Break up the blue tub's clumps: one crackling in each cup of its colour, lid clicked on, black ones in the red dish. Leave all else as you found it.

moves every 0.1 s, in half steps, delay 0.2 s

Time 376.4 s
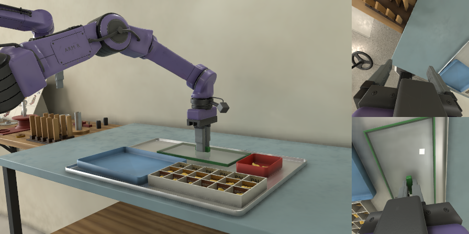C510 R520574529500600500562500579013e461487478 L388527572500600500595500469094e328465513

R497466381
R496486366e489418435
R495496359500498500500e491430434
R495500357e492438432
R495500357e494446431
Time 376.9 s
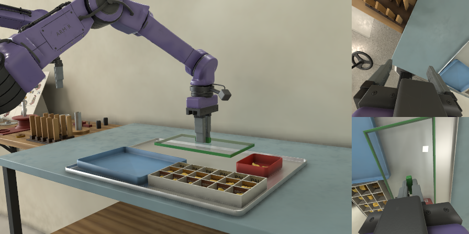C510 R520564508500600500561500579013e459467465 L388527572500600500595500469094e328465513

R495500357497498501500
R495500359
R495504363499498502500
R496510372500498500500
R497516398
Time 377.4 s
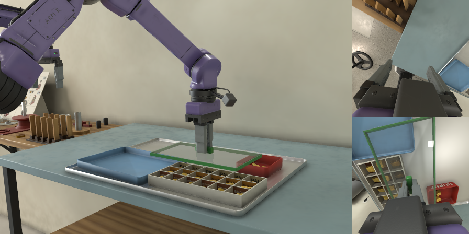C510 R519564480500600500560500580013e458458451 L388527572500600500595500469094e328465513

R497522426498498499500
R497518458
hold
hold
hold
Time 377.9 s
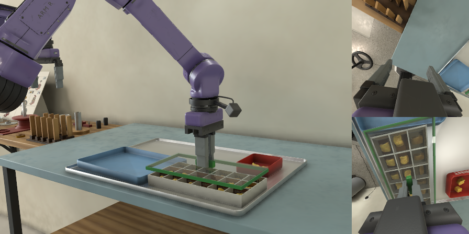C510 R518567462500600500559500581013e459456443 L388527572500600500595500469094e328465513

hold
R503498493507500498500e500498489
R502498488513500499500e500494477
R501504487513500499500e503498480
R499510491e505502493
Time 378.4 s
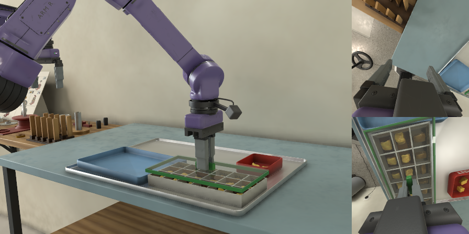C510 R518568461501600503559497581013e459456442 L388527572500600500595500469094e328465513

R499512502e503504508
R498508512
R498502516
R498500512
hold
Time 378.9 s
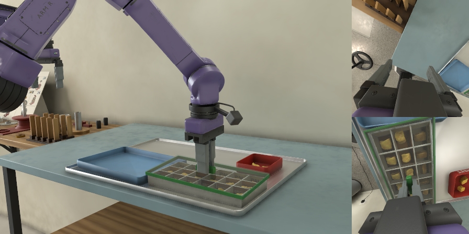C510 R518569462501600506559494581013e460456442 L388527572500600500595500469094e328465513

R499500504498500499500
R499504504493500502500
R499506504489500502500
R499506502489500502500
hold
